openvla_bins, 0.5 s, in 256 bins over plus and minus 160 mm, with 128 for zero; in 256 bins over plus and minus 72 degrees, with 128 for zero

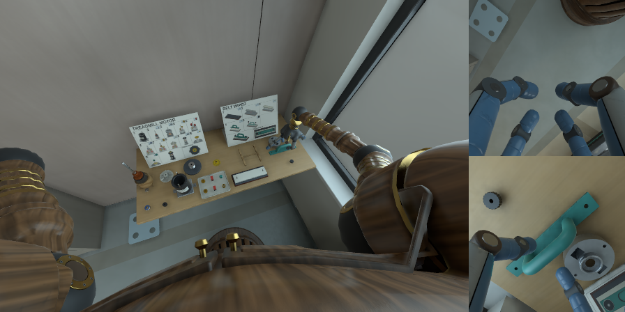R 363 -86 1112, 0 53 85, -32 -80 50, 46, tips 0 -33 179, 143 0 160, 0 32 179, -146 0 158. L -576 515 415, 0 52 85, 98 -15 9, 40, tips 0 30 179, 30 0 179, 0 -29 179, -30 0 179. Base. Head -10 58. Camera 1799, 0 -53 -85

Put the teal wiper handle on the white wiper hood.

128 132 134 128 128 128 56 128 130 128 128 128 128 128 125 128 128 128 128 128 128 128 128 128 128 52 128 128 128 128 128 128 128 128 128 128 128 128 128 128 128 128 128
